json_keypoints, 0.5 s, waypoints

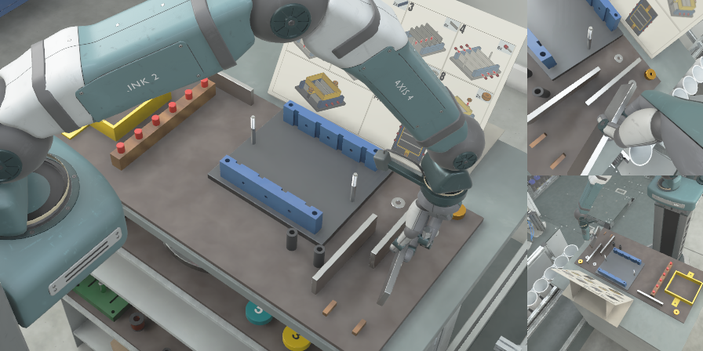R 454 -339 92, -60 -7 -80, 79 10 -60, 0, tips 44 55 113, 20 43 116, 6 40 64. Base. Camera -243 -622 1079, 52 42 -74, 63 -78 0
{"arm": {"points": [525.5, -329.8, 187.5, 445.9, -339.5, 97.6, 461.7, -337.6, 85.6], "thumb": [43.5, 55.3, 113.2], "index": [19.9, 43.0, 115.5], "middle": [5.6, 40.3, 63.7]}, "base": [0.0, 0.0, 0.000]}

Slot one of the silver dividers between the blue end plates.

{"arm": {"points": [554.5, -229.9, 228.3, 473.6, -230.5, 139.0, 489.5, -230.2, 126.9], "thumb": [31.7, 59.9, 113.2], "index": [19.9, 35.9, 110.5], "middle": [5.6, 39.8, 64.0]}, "base": [0.0, -0.1, 0.000]}
